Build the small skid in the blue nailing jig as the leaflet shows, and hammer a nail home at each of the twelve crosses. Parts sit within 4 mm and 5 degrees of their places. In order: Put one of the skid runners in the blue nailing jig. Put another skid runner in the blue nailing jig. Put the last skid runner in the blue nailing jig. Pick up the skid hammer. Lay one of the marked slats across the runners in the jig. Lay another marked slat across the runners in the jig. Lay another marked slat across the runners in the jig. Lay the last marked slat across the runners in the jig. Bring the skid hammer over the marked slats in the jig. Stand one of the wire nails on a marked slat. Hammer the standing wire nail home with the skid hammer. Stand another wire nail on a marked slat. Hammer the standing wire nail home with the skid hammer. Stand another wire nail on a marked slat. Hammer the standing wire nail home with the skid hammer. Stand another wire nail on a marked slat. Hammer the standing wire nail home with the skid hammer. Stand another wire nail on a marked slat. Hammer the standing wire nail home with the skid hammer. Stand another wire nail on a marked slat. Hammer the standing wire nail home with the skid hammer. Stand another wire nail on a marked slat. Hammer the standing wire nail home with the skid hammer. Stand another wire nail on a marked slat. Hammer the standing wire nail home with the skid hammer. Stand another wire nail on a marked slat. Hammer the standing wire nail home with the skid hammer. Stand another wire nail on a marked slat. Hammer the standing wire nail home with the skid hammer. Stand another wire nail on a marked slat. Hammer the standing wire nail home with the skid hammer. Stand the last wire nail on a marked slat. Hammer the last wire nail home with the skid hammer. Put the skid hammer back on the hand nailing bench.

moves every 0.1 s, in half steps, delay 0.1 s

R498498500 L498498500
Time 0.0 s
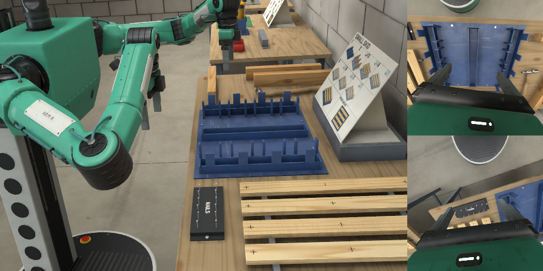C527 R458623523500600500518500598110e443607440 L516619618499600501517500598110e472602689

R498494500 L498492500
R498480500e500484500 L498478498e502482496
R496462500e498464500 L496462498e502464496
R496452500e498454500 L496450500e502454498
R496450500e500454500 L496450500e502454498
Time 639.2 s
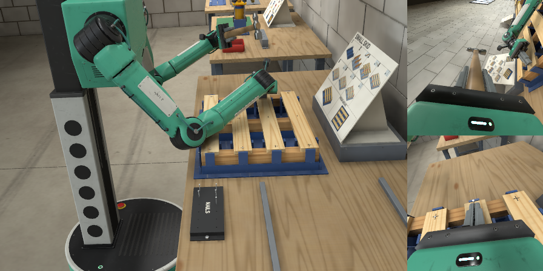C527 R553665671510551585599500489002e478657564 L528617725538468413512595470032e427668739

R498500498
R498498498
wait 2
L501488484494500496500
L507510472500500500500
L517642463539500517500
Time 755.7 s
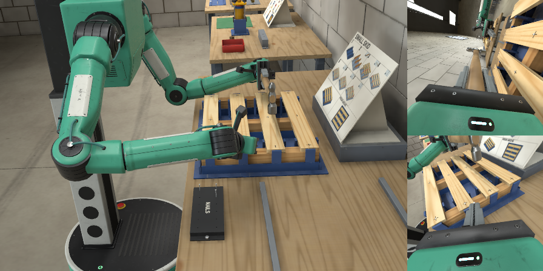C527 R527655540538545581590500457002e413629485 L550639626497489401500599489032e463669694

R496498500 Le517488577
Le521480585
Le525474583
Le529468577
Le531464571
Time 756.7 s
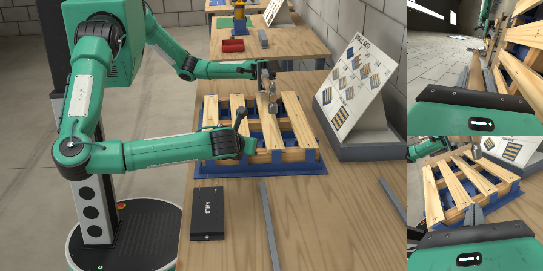C527 R527656540539545581590500457002e413629485 L550639625497489401500599489032e475653733

hold
hold
R500498504 L498492498
R514498514500504498500 L504488486492504500500
R531498523500506498500 L513484470490508500500
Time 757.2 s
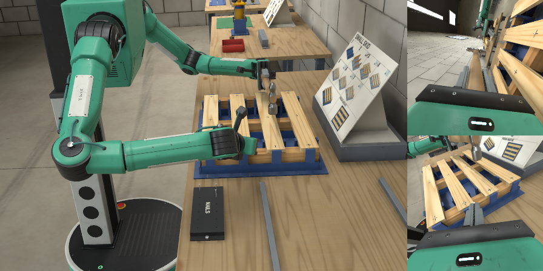C527 R527656540539545581590500457002e413629485 L550639625497490401500599490032e478649736

R543500531498508500500 L520480453490512500500
R547500534498508500500 L524478443490512500500
R547500534500508498500 L522486443494510500500
R545500534500508498500 L518500447498510500500
R543504533498508500500 L511514468504506500500
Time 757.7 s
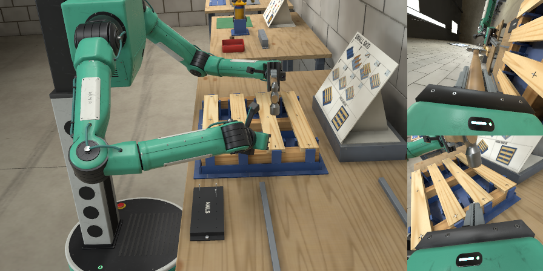C527 R539656548544545578587500451002e423634488 L556636612486488402498599488032e488647722

R541510533 L504520488504502500500
R533512527500504500500 L498512500500500500500
R525512523
R512508512 L496492502
hold
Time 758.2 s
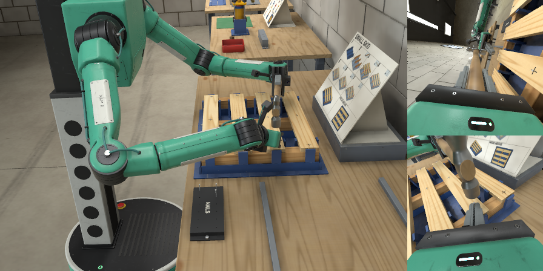C527 R549660555547546576585500447002e432639493 L558640608483494402499600495032e492645718

hold
hold
L498494502494500502500
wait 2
R498496504
L496494502
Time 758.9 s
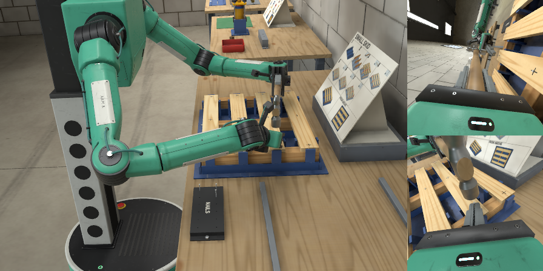C527 R550660556547545576585500447002e433640493 L558641608483494402498600494032e492645718

hold
R498498502
hold
R496502500 L498478506490500502500
R494508498498500500500 L496452510480500503500e500498500
R494512496 L497428516472500505500e498502498
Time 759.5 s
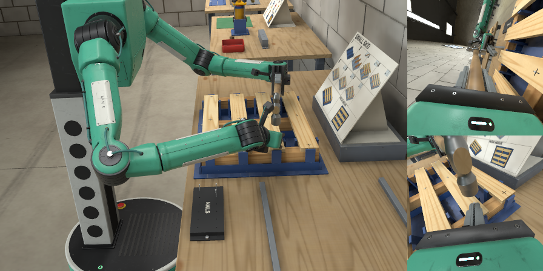C527 R550661556547546576585500447002e433640493 L558638608483492402498600492032e492645718

R494514498 L497412520468500507500e494510492
R496518500 L497412520468500507500e489516482
R498518502 L497422518470500505500e487522470
R498516504 L496448514480502505500e487520470
L498476508488500502500e493514480
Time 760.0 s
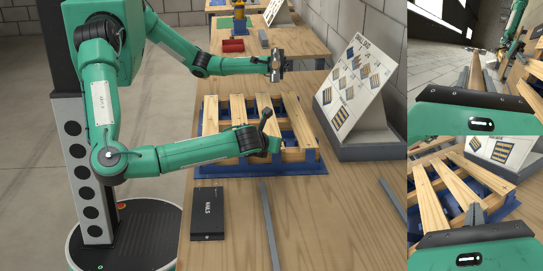C527 R549665555547546575585500447002e431641494 L557618613484468407493595469032e490647717

R498502504 Le498506488
R498498504 L498496502e498506490
R498496504 Le500504488
Le500504488
Le500504488
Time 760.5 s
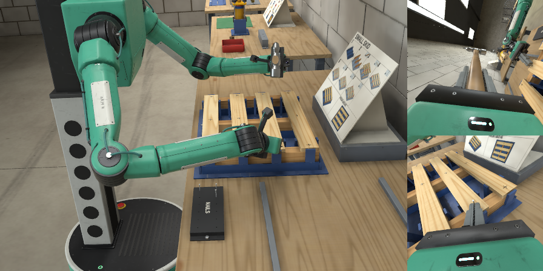C527 R549665555547546575585500447002e432641494 L557617613484467407493594468032e489648715

Le500504488
Le500504488
Le500504488
Le500504490
L496492504e500504490
L496490504e500504490
Le500504490
Le500504488
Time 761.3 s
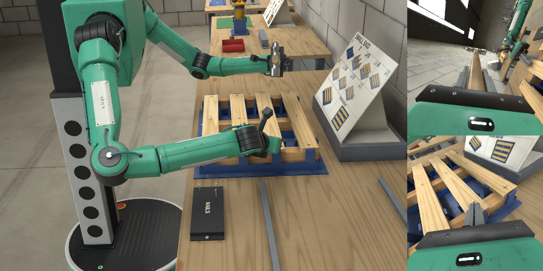C527 R549665555547546575585500447002e432641494 L557616613484467407493594468032e489648716

Le498504488
Le498504488
Le500504488
Le500504488
R498494500498500500500 Le500506488
R498490500496500502500 Le500506488
R498490500494500502500 Le500504488
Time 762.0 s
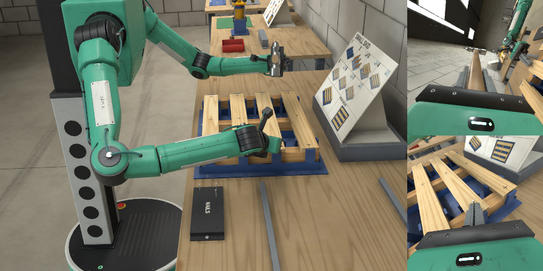C527 R549664555547546575585500447002e432640494 L557616613484467407493594468032e489648716

R496494500494500504500 Le500504488
R496502500494500504500 Le500504488
R496508500 Le500504488
Le500504488
Le500504488
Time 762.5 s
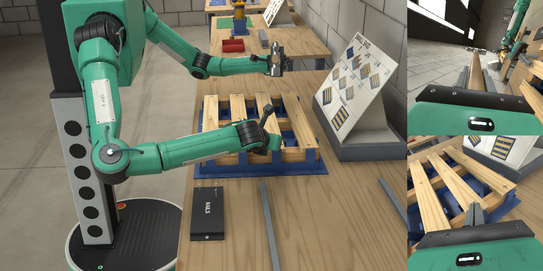C527 R549664555546551573585500447002e433638493 L557616613484467407493594468032e489648716

R498498502 Le500504488
Le500504488
Le500504488
Le500504488
Le500504488
Le500506488
Le500506488
Le500504490
L496494500e500504488
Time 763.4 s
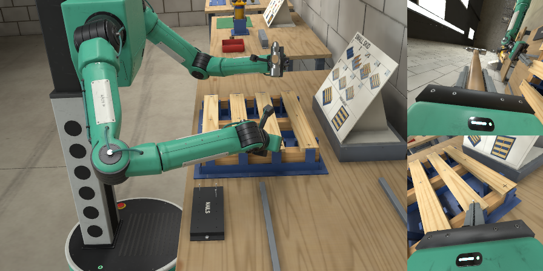C527 R549665555546551573585500447002e433639493 L557616613484467407493594468032e489648716

L494490490e499506480
L489502476498500500500e499506478
L491626466536500493500e506494500
L497744472572500488500e513482516
L502582510522500497500e502494510
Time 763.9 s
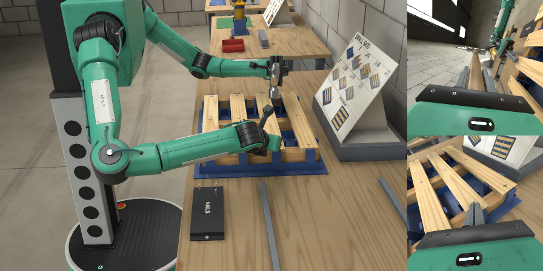C527 R549665555546551573585500447002e433638493 L556635607483486402496599486032e490647715

L504316546440500510500e487516484
R496496502498500500500 L495286542428502513490e487522474
L495408522462502505490e491518474
L500488506488500502490e495510484
L502494502494500502490e498504488
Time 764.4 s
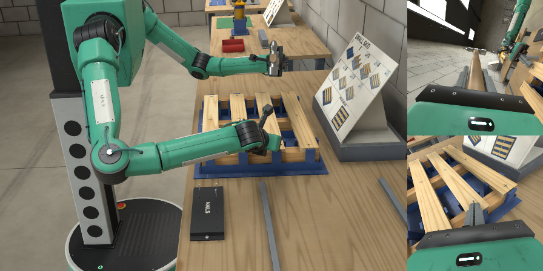C527 R549665555545552573585500447002e433638493 L556616613484466407492594467032e489648716

L496494502494500500500e498504490
L494494502e498504490
Le498506488
Le498506488
Le498504488
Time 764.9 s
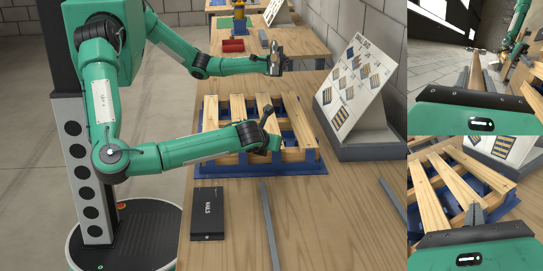C527 R549665555545552573585500447002e433638493 L557616613484466407493594467032e489648716

Le498504490
Le498504490
Le498506490
L498496498496500500500e500504488
L498516492502498498500e500502488
L497638472540498491500e506492504
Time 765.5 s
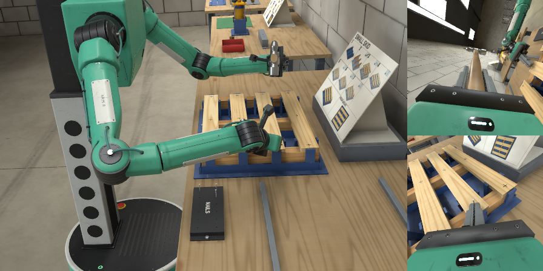C527 R549665555545552573585500447002e433638493 L557616613484467407493594467032e489648716

L497748462574500485500e514482508
L500578496522500497500e504496502
L501308540436500510500e487518484
L496288544430500510500e485522479
L495408524462500505500e489518474
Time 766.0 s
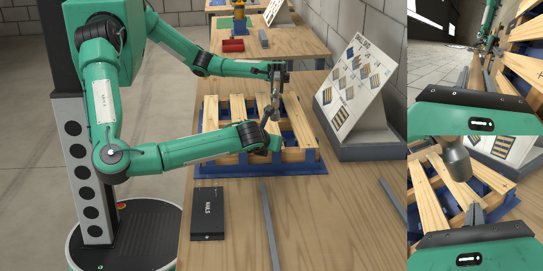C527 R549665555545551573585500447002e433638493 L557628610484481403496598481032e490646718

L500488504e498506486
Le500502488
Le498504488
Le498506488
Le500506488
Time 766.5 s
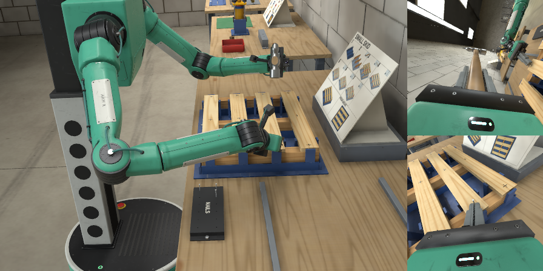C527 R549665555545552573585500447002e433638493 L557617613484468407494595468032e489648716

L498488490492502502500e503504480
L499498478496502504500e507500476
L499624468536500497500e510490498
L501744476574500487500e513482516
L502582510522500495500e502496510
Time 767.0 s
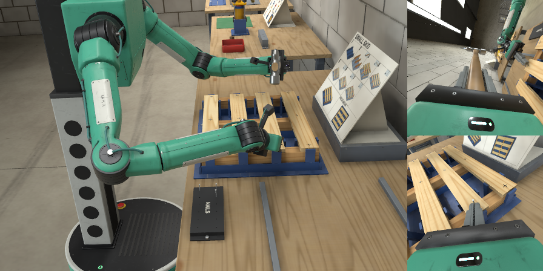C527 R549664555545552573585499447002e433638493 L557626608483477404494597478032e491647715

L503314542438500510500e487516484
L495286540430500512490e485520475
L493406522462500505490e489516474
L498490504488500502490e495512482
L502496502494500502490e500506486
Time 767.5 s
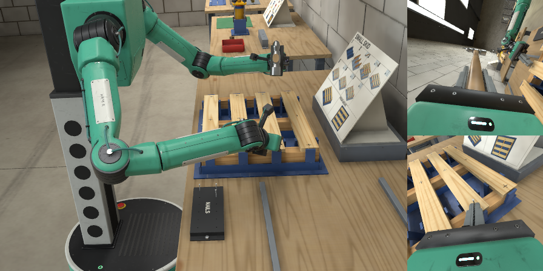C527 R549664555546552573585499447002e433638493 L557615613484466407492594467032e490647716

Le498506488
hold
hold
hold
hold
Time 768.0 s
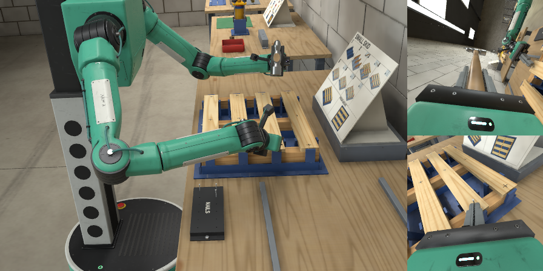C527 R549665555545552573585500447002e433638493 L558616613484466407492594467032e490648715

R500498502
hold
hold
R498498502
hold
R498496502
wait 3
L490492492492500498500
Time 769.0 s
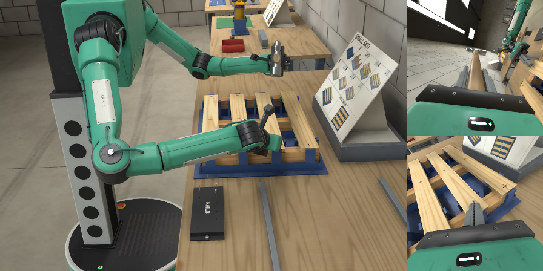C527 R549665555545552573585500447002e433638493 L558616613484466407492594467032e490648715

L485516480500500494500
L489646468542500489500
L499740474572498488500
L502554510514498500500e502494514
L499296538432500510500e494510488
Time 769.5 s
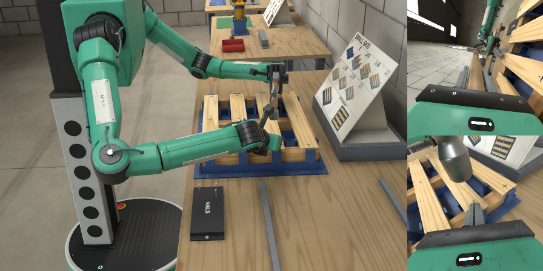C527 R549665555545552573585500447002e433638493 L556644607483497401499600497032e490647716

L493292536432500508490e491516476
L493420518466502505490e491516474
L498492506488502502490e495510484
L502496502494500502490e498506486
Le498504488
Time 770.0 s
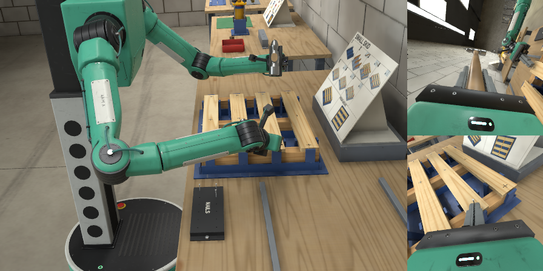C527 R549665555545552573585500447002e433638493 L556615613484466407494594466032e489648716

L494492502494500500500e498504490
Le498506488
L498496502e498506488
Le498504488
Le498504490
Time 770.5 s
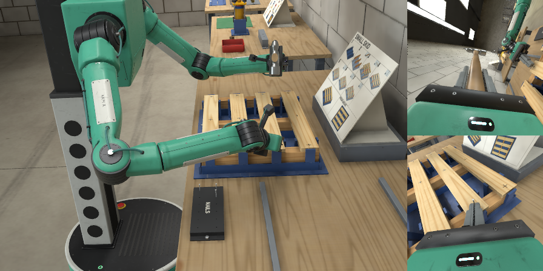C527 R549665555545552573585500447002e433638493 L556615613484466407494594467032e489648716

Le498504490
Le498504490
L496496498e498504488
L494500492496500500500e498506486
L495584478524500495500e504496500
L499730466570500488500e514482512
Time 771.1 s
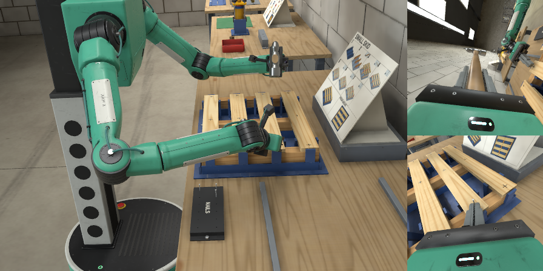C527 R549665555545552573585500447002e433638493 L556616611484467407494594467032e489648715

L502670486550500492500e508490508
L499402522464500505500
L491274534426500511500
L491354528446500508490
L496470510478500505490
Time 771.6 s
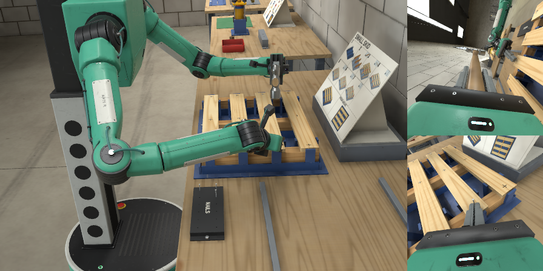C527 R549664555545552573585500447002e433638493 L556620611484474405496597475032e489648716

L502498502492500502490
L500496502494500500490
hold
hold
hold
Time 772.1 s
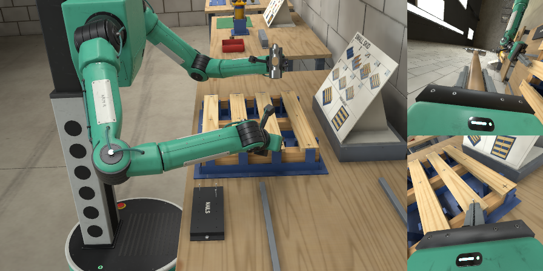C527 R549665555545552573585500447002e433638493 L556617612484468407495595468032e488650714

hold
L496494502
L494520498504500500500
L497650478544500492500e515480522
L503740470572500488500e523470519
L502552500512500500500e504494502
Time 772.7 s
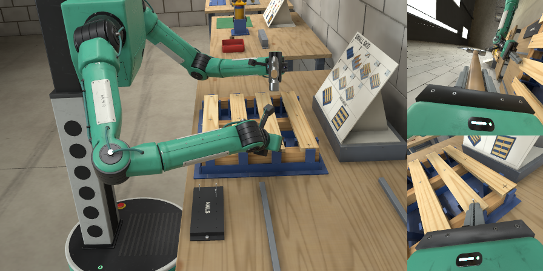C527 R549664555545552573585499447002e433638493 L555630609483482403497598482032e489648717

L495298530432500510500e483522477
L489296532434500508490e485522477
L491418518466500505490e491516476
L500492506490500502490e495510484
L502496502494500500490e500506486
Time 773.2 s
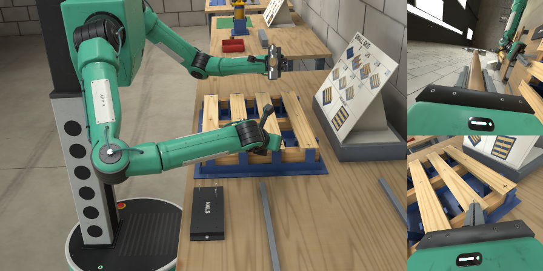C527 R549664555546552573585499447002e433638493 L555617612484468407495595468032e489648717

Le498504488
Le498504490
Le498504490
Le498506488
Le498506488
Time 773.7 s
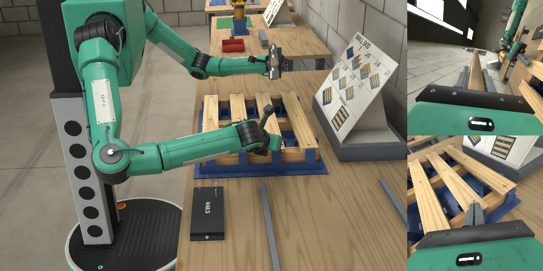C527 R549665555545552573585500447002e433638493 L555617612484468407495595469032e489648716

Le498506490
Le498504490
Le498504488
Le498504488
Le500504490
L504496504494500504500e502502490
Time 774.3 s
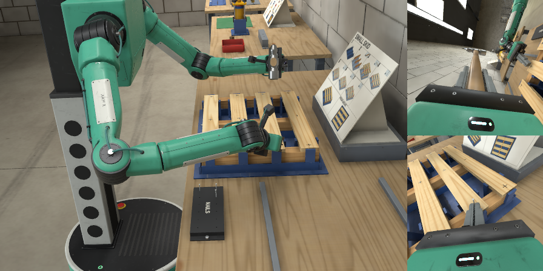C527 R549665555545552573585500447002e433638493 L555617612484468407495595468032e489648716

L510520502504502504500e506498492
L509648476544500494500e514486500
L505738460572500487500e520480497
L498552492512500500500e502500494
L495296532434500510500e483520483
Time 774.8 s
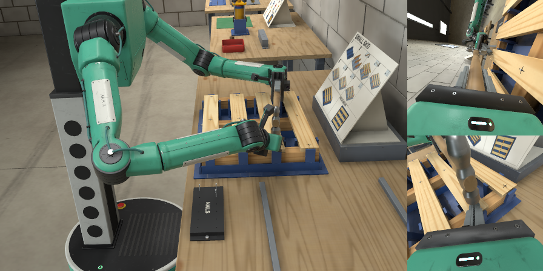C527 R549665555545552573585500447002e433638493 L557647607483500402498600500032e492645717

L491294538436500508490e487518482
L493418520468500505490e491514480
L500492504490500502490e496510486
L502494500494500500490e500504488
Le498504488
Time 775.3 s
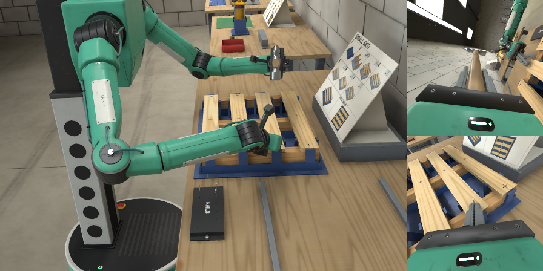C527 R550665555545552573585500447002e433638493 L557618612484469406493595469032e490648716

Le498504490
Le498504490
Le498504490
Le498504488
Le498506488
Le498506490
L496494504e498506490
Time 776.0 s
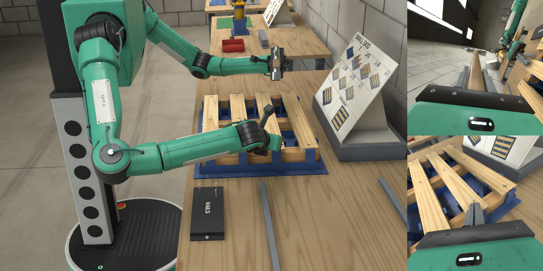C527 R549665555545552573585500447002e433638493 L557618612484469406493595470032e490647716

L494494506e496506492
L494520502502498496500e496504498
L499650476542498491500e506490504
L503740460570500488500e518482497
L500552492512500498500e504500494
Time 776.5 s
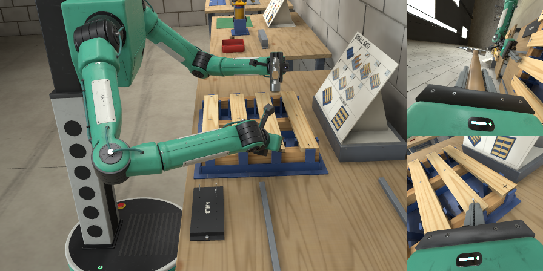C527 R549664555545552573585499447002e433638493 L557631610483483403497598483032e490646717

R498498500500500500508 L493296532434500510500e483522483
L489292538436500508490e485518484
L493418522468500505490e491514480
L500492506490500502490e496508486
L502496500494500500490e500504488
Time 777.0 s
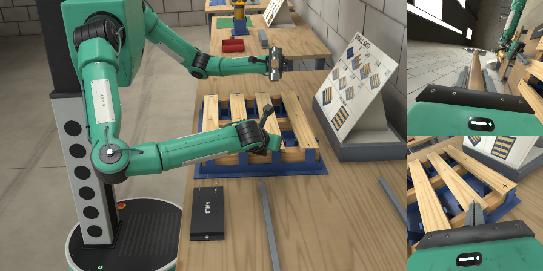C527 R549665555545552573585499447002e433638493 L556618612484469406495595469032e489648716

L496494500e500504488
Le498506488
Le498504488
Le500504488
Le500504488
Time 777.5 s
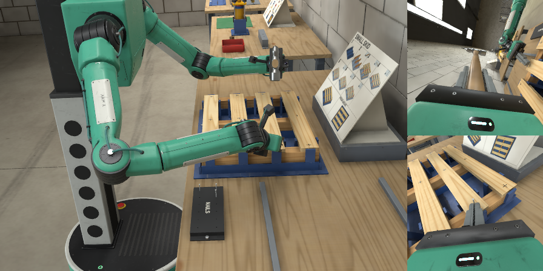C527 R549665555545552573585500447002e433638493 L556618612484469406495595469032e489648716

Le500506488
R498496502 Le500506488
Le500504488
L496490504492500500500e498504488
L496512500500500500500e498504492
